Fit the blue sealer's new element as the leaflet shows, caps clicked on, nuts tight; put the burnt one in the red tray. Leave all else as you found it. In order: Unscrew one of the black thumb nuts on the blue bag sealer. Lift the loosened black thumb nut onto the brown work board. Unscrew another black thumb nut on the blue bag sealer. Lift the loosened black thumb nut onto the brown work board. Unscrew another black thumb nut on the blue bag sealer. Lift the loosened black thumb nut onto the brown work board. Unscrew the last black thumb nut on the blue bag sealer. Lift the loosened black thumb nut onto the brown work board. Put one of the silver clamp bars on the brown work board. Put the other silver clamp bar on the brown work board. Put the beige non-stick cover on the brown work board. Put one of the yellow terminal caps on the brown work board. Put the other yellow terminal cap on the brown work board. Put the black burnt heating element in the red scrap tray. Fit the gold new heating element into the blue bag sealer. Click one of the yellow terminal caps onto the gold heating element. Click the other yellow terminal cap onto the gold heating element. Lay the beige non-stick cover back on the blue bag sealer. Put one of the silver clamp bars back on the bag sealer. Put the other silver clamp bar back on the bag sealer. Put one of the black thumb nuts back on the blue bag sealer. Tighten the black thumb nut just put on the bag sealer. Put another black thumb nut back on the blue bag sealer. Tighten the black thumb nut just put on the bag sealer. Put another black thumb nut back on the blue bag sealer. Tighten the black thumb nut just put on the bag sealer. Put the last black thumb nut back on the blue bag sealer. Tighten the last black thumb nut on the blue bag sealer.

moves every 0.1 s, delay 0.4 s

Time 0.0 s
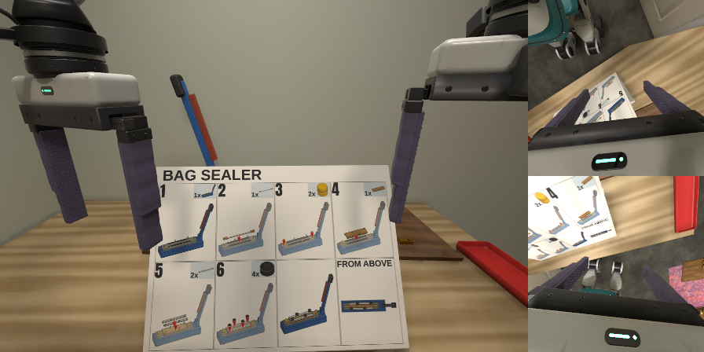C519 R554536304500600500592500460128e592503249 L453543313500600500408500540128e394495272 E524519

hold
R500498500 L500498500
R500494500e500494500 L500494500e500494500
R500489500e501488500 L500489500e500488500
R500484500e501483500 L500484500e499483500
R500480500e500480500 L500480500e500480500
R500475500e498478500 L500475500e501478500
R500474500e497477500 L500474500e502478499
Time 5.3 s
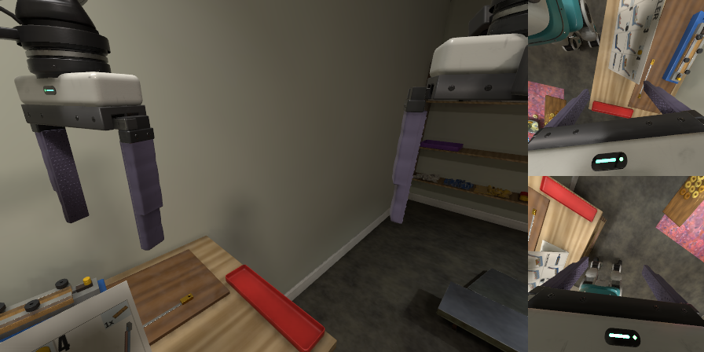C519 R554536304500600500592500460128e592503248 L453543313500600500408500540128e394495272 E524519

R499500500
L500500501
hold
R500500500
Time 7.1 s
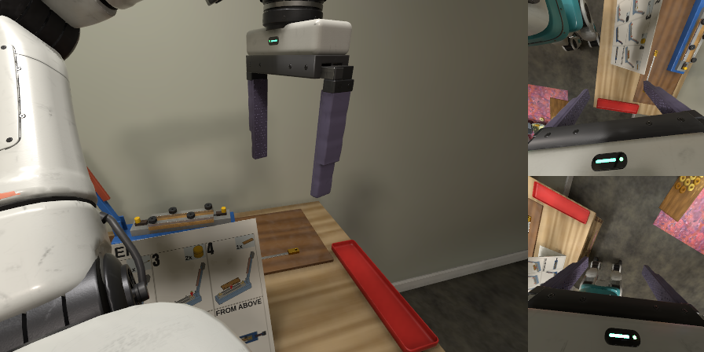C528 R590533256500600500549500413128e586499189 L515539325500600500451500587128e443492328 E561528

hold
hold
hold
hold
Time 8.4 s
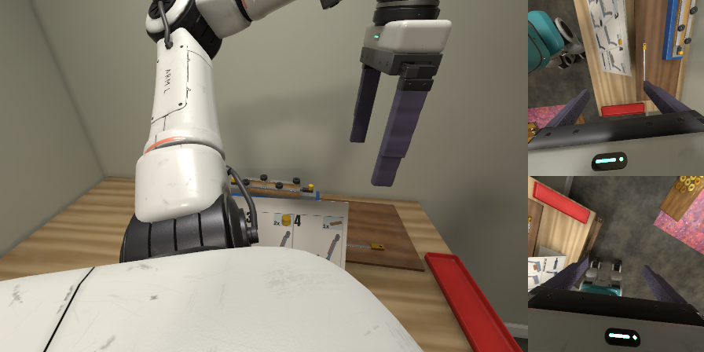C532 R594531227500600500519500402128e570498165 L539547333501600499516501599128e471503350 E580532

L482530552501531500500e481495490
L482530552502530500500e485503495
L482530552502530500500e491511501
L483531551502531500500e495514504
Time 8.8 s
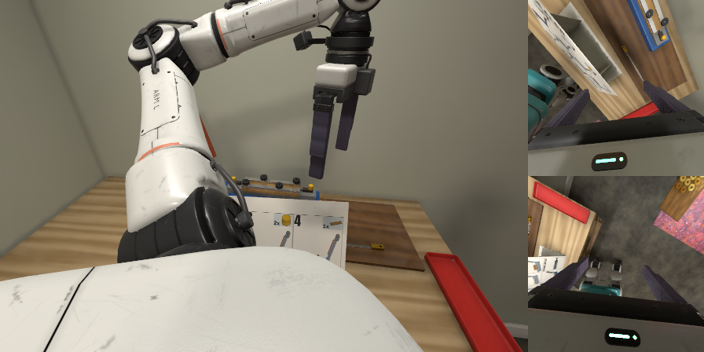C532 R594531227500600500519500402128e570498165 L532560356500600499560501580128e461514353 E580532

L483532551502531500500e498514505
L483533551501530500500e503513506
L483533550501530500500
L484532548502529500500
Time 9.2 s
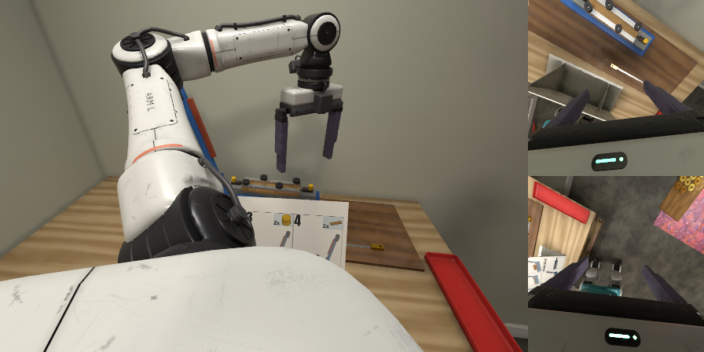C532 R594531227500600500519500402128e570498165 L524574378500600499590501544128e455516352 E580532

L484529545502527500500
L487523535502521500500
L492515523502514500500
L496507512
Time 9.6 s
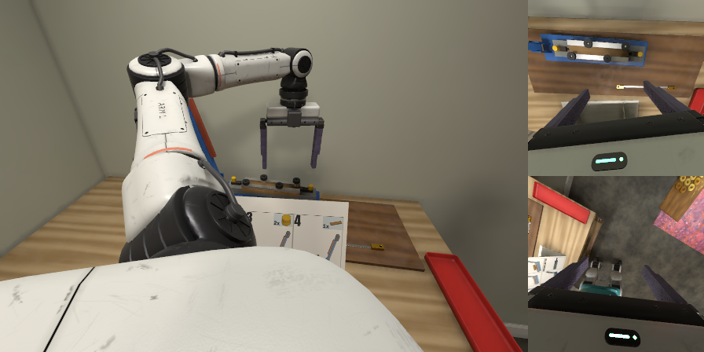C532 R594531227500600500519500402128e570498165 L516590402500600499600500493128e457525356 E580532

L498502505501501500500
hold
hold
hold
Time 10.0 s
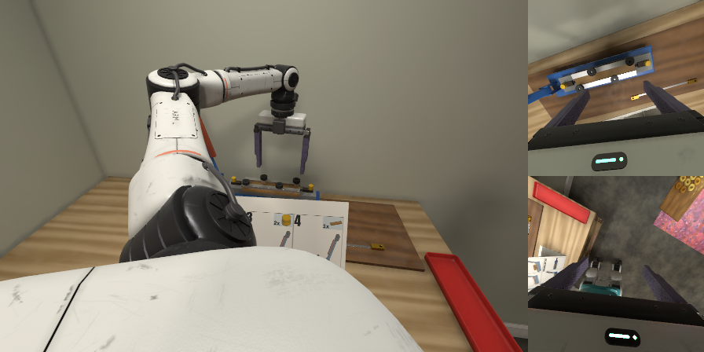C532 R594531227500600500519500402128e570498165 L512597412500600499595500470128e460529358 E580532

L500506501500500500460
L501514502500500500460
L501521503500500500460
L501524503500501500460
L500521502500501500460
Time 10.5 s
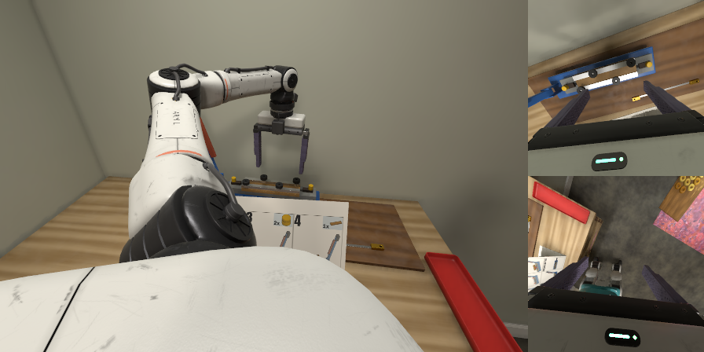C532 R594531227500600500519500402128e570498165 L512598413500600500595500470128e460529358 E580532

L500515500500500500460
L500507500500500500471
hold
hold
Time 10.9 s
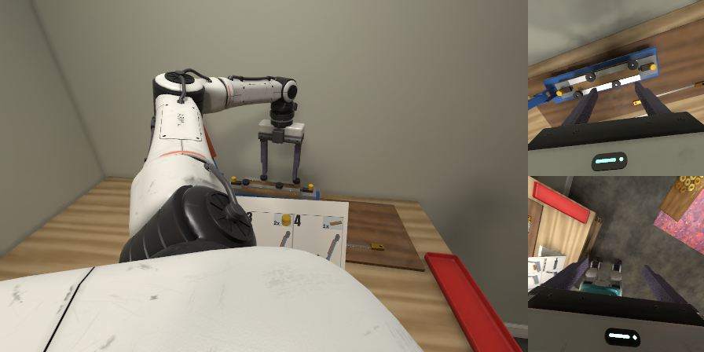C532 R594531227500600500519500402128e570498165 L512606414500600500595500469088e462531359 E580532

hold
hold
L500502499501504500500
L500504499501508500500
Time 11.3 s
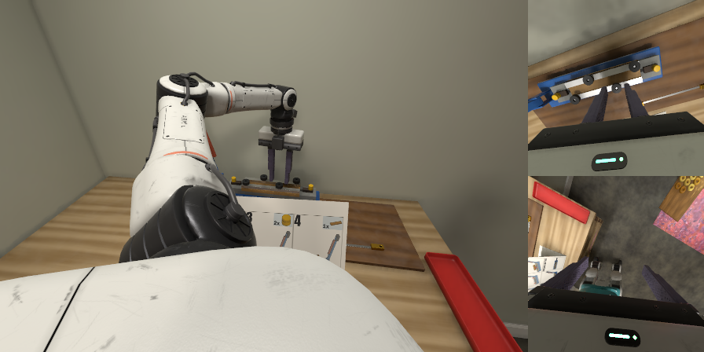C532 R594531227500600500519500402128e570498165 L512610414500600500595500469040e462532359 E580532

L500504499500511500500
L501506499500512500500
L501511499500508500500
L500514499
L499509500
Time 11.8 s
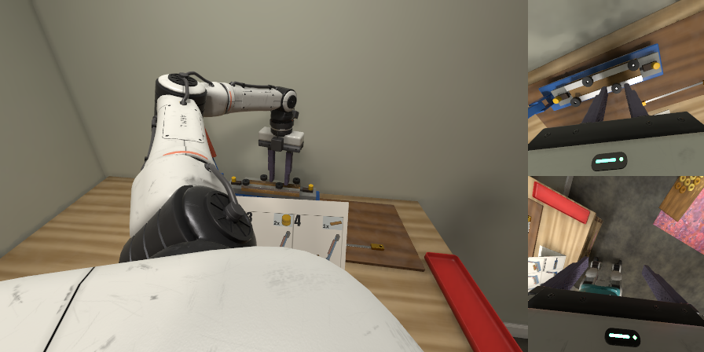C532 R594531227500600500519500402128e570498165 L512611414500600500591500459040e462531359 E580532

hold
L500500500
L500500500500500500473
hold
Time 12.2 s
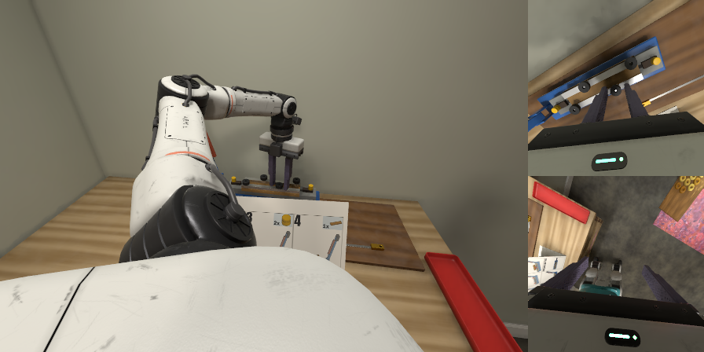C532 R594531227500600500519500402128e570498165 L512616413500600500588500453040e462532359 E580532

hold
hold
hold
hold
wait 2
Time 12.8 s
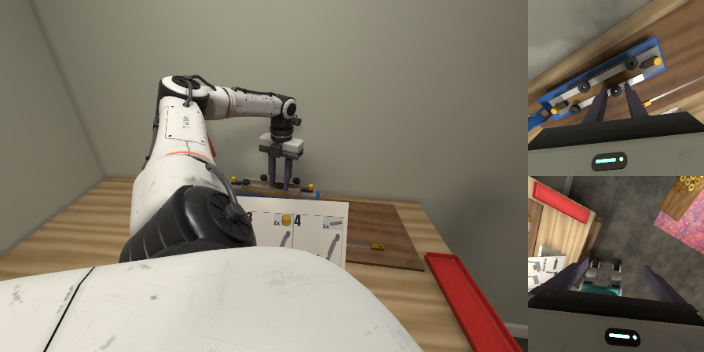C532 R594531227500600500519500402128e570498165 L512616413500600500588500453037e462532359 E580532

L500500500500475500500
L500500500500450500500
L500500500500442500500
L500500500500442500500
L500500500500442500500
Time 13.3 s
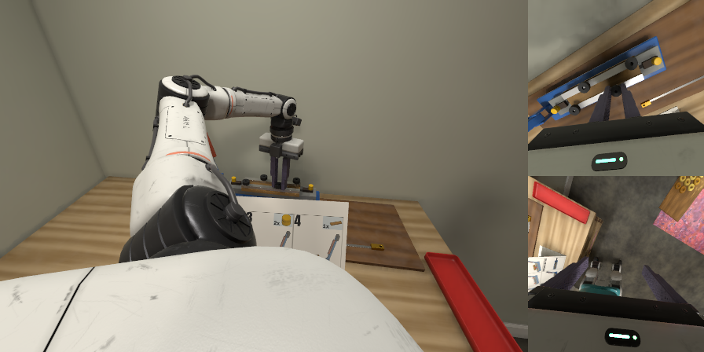C532 R594531227500600500519500402128e570498165 L512616413500600500590500457024e462532359 E580532

L501500500500442500500
L501500500500441500500
L501499500501441499500
L501499500501442499500
